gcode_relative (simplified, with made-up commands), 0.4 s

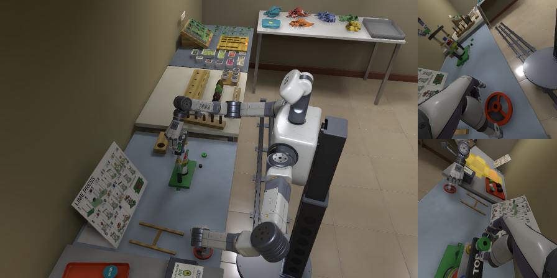R 583 54 1026, -2 -1 -100, 10 100 -1, 25, tips 14 21 125, 23 62 125, 6 60 124, -11 42 56, -22 42 51. L 317 398 815, 0 0 -100, -36 93 0, 69, tips 15 11 123, 15 -104 124, 6 -44 74, -10 -40 66, -22 -39 59. Base. Camera 26 1223 2088, 25 -75 -62, -94 -33 2

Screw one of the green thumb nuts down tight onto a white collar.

T1 G91 G1 X1.8 Y-2.4 Z-0.5 A-0.2 B-0.1 C-45.5 S9.2
T1 M100 (middle) -0.5 1.1 0.6
T2 G91 G1 X0.0 Y0.0 Z0.0 A0.0 B0.0 C0.0 S69.4
